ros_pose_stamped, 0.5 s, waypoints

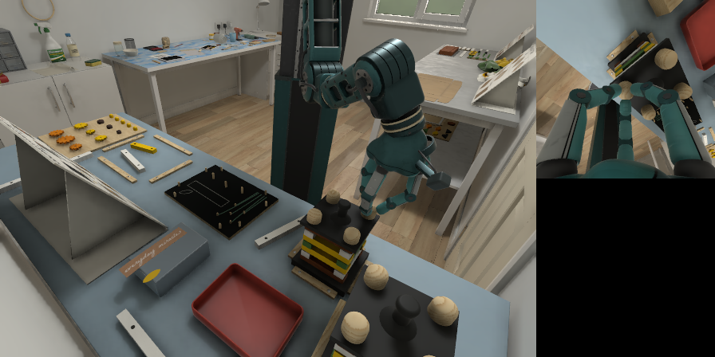R 467 189 162, 5 -12 -99, -7 -99 12, 17, tips 0 -16 152, 15 8 154, -15 9 153. Base. Camera 900 75 501, -80 -16 -58, -23 97 3
pose: {position: {x: 0.4668, y: 0.1888, z: 0.1625}, orientation: {x: 0.997, y: -0.033, z: 0.027, w: 0.060}}
gripper: {position: 0.0170}
thumb: {thumb_x: 0.0000, thumb_y: -0.0160, thumb_z: 0.1521}
index: {index_x: 0.0147, index_y: 0.0085, index_z: 0.1536}
middle: {middle_x: -0.0151, middle_y: 0.0087, middle_z: 0.1531}
base: {forward: 0.0000, left: 0.0000, turn_left: 0.000}

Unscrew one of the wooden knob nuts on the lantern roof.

pose: {position: {x: 0.4667, y: 0.1888, z: 0.1691}, orientation: {x: 0.995, y: -0.078, z: 0.023, w: 0.058}}
gripper: {position: 0.0147}
thumb: {thumb_x: 0.0000, thumb_y: -0.0154, thumb_z: 0.1531}
index: {index_x: 0.0147, index_y: 0.0088, index_z: 0.1522}
middle: {middle_x: -0.0130, middle_y: 0.0077, middle_z: 0.1523}
base: {forward: 0.0002, left: 0.0000, turn_left: 0.000}
